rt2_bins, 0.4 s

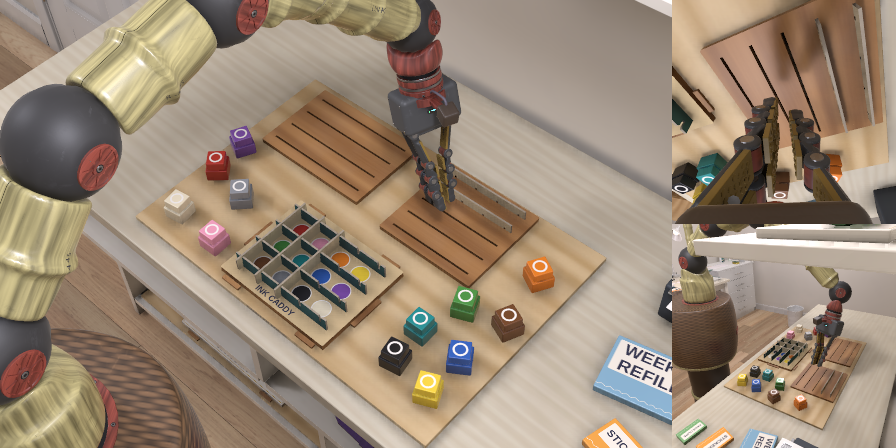R 586 -393 909, -27 -20 -94, 62 -78 -1, 10. Base. Camera -449 -526 2109, 61 18 -77, 20 -98 -7

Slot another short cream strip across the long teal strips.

0 151 95 116 127 129 184 236 128 128 128
